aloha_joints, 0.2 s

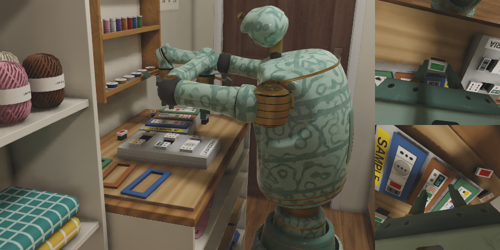R joints 105 35 -79 87 135 -126 -133, 574 -195 106, -1 0 -100, 76 -65 -1, 53. L joints 105 -6 -79 96 136 -125 -37, 384 -102 107, 0 0 -100, 5 100 0, 43. Torso joints 213. Base. Camera 4 1291 532, 29 -90 -31, -95 -31 0
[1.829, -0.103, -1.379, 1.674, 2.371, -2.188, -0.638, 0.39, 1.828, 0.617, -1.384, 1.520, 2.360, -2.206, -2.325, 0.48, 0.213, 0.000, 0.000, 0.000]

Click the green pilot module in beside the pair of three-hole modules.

[1.873, 0.006, -1.407, 1.730, 2.401, -2.141, -0.429, 0.30, 1.823, 0.617, -1.384, 1.519, 2.356, -2.204, -2.327, 0.48, 0.215, 0.000, 0.000, 0.000]
